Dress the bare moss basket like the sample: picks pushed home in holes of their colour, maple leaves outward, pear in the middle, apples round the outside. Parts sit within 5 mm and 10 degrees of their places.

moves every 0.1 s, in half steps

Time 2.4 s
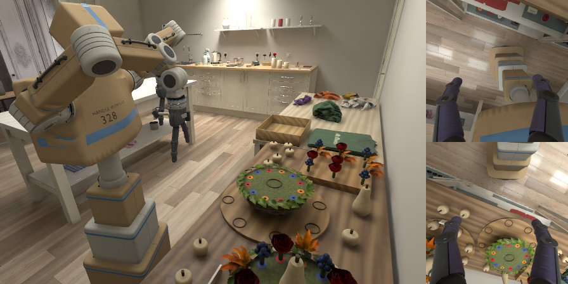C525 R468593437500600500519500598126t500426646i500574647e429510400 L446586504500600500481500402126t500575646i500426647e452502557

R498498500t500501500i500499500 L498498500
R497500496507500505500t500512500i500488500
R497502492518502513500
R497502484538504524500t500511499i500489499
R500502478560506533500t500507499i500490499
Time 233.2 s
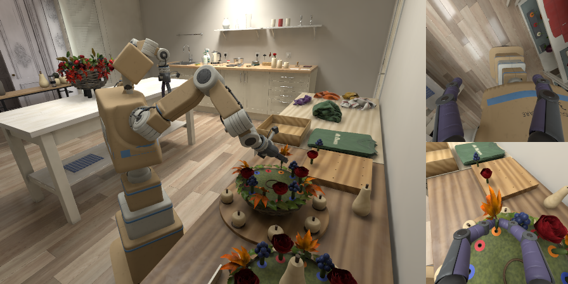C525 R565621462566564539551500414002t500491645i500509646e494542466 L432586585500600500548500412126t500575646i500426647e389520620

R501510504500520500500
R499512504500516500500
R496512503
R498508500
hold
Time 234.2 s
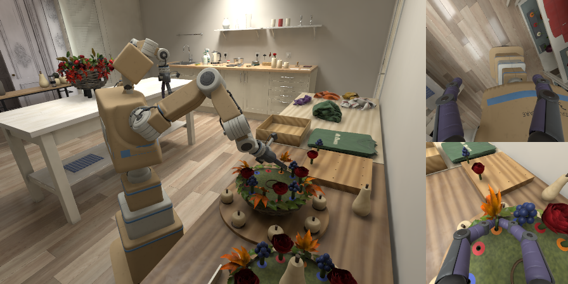C525 R565629462570564532541500409002t500491645i500509646e496545471 L432586585500600500548500412126t500575646i500426647e389520620

R496528501
R498520502
R498516502
hold
R500512500
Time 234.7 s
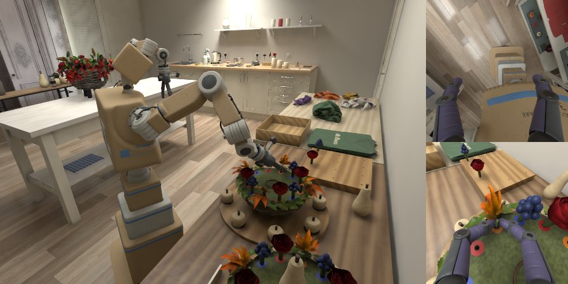C525 R565632462571563532541500409001t500491644i500509645e498548470 L432586585500600500548500412126t500575646i500426647e389520620

hold
hold
R498498498
R496490499
R496490499
R496490499
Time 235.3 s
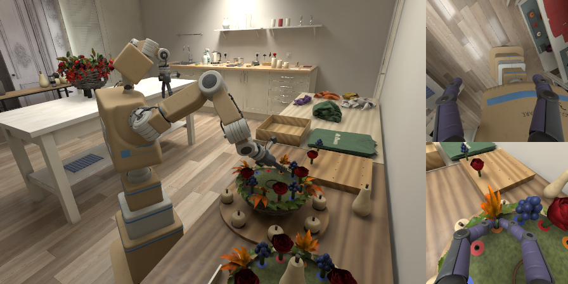C525 R565632462570564532541500409001t500491645i500508645e497547471 L432586585500600500548500413126t500575646i500426647e389520620

Rt500506498i500491496
R496492501t500507497i500489495
R496492501500500500500t500506498i500491496
Rt500502499i500497499
Rt500499500i500501500
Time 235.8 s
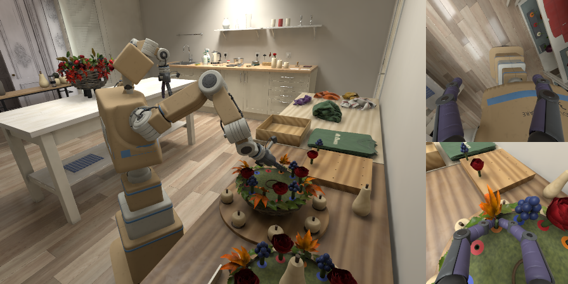C525 R565632462570564532541500409003t500489645i500509646e497547471 L432586585500600500548500412126t500575646i500426647e389520620

Rt500497500i500503500
Rt500496499i500505499
Rt500494500i500507500
hold
Rt500497501i500504501
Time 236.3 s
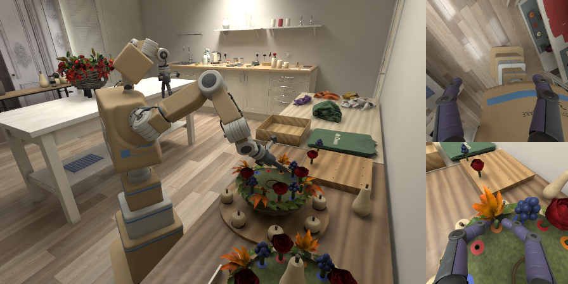C525 R565631462570564532541500409018t500482645i500517646e497547471 L432586585500600500548500412126t500575646i500426647e389520620

hold
R492494499
R483488495
R474478490e490480491
R469470487t500498500i500503500e484472490
R478454489
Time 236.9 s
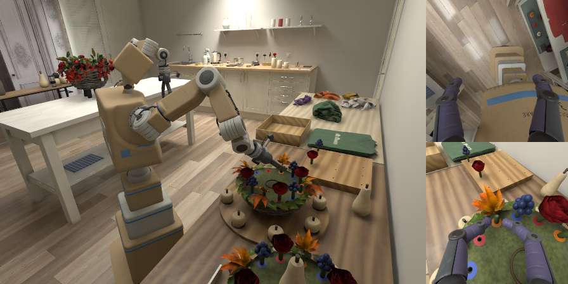C525 R561628460570564531541500409020t500482646i500518646e495543469 L432586585500600500548500412126t500575646i500426647e389520620

R491436493500502500500t500498500
R508428501
R519428505500504500500
R519444505
R512462502
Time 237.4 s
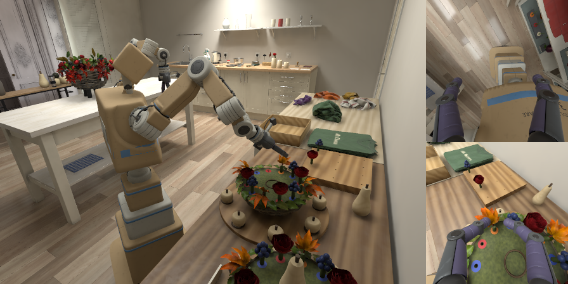C525 R563612459570565530539500408024t500480646i500520646e488535473 L432586585500600500548500412126t500575646i500426647e389520620

R504482501
hold
hold
hold
B503502500
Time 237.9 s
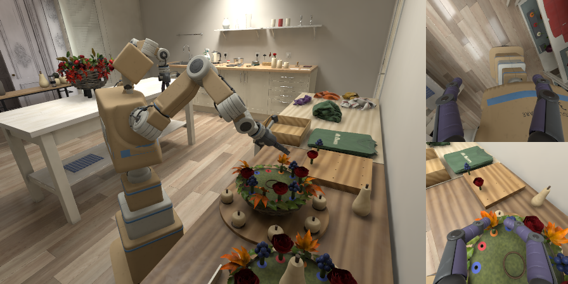C525 R564610459570564530539500408024t500480646i500520646e488534473 L432586585500600500548500412126t500575646i500426647e389520620

B508505500
B514508500
B521511500
B526515500
B531518500
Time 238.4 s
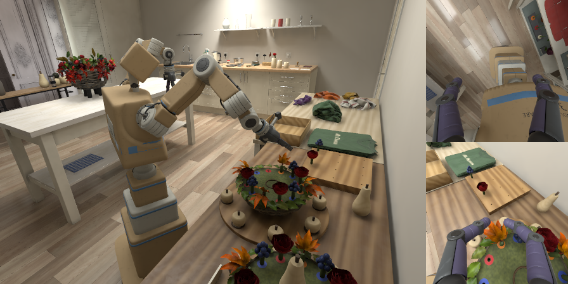C525 R570610470570564530539500408024t500480646i500520646e493534482 L438586595500600500548500413126t500575646i500426647e394520629

B535520500
R496496499500502500500 B539522500
B542524500
B545525500
B547527500
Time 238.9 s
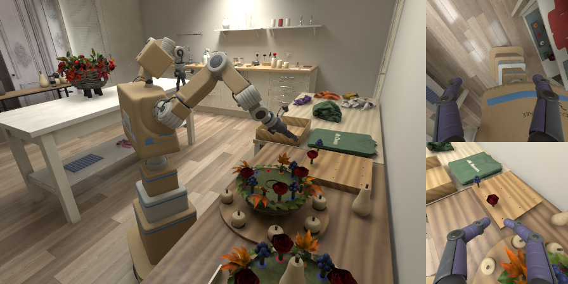C525 R583610491571564529538500408024t500480646i500520646e506534503 L451586616500600500548500412126t500575646i500426647e407520650

R498496502 B547527500
B547527500
B546527500
B545526500
B542524500
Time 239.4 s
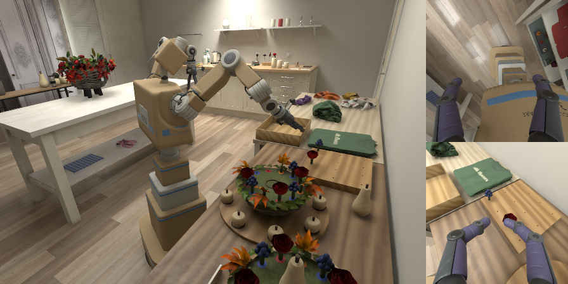C525 R598610516571565529538500408024t500480646i500520646e521534528 L466586641500600500548500412126t500575646i500426647e422520674

B539522500
B536520500
B531518500
B525515500
B520511500
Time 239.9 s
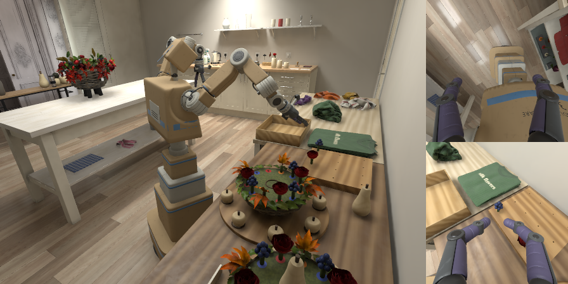C525 R608610532571564529538500408024t500480646i500520646e531534545 L476586657500600500548500412126t500575646i500426647e432520692

B515508500
B508505500
hold
hold
hold
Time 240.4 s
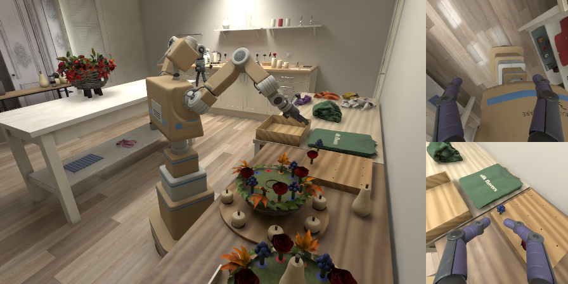C525 R610610535571564529538500408024t500480646i500520646e534534549 L478586660500600500548500412126t500575646i500426647e435520696

hold
hold
hold
hold
hold
R502508502
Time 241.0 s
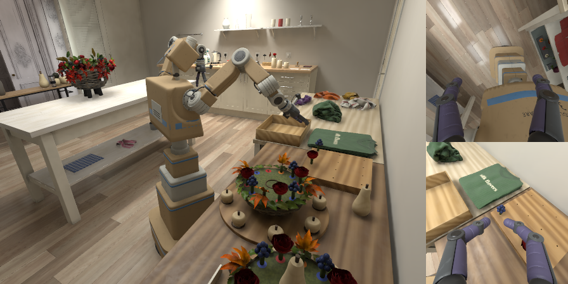C525 R610610535571564529538500408024t500480646i500520646e534534549 L478586660500600500548500412126t500575646i500426647e435520696

R511524504500502500500
R525552506500504500500
R538574510500506500500
R546592511500506498500
R548600510500506498500e543578501
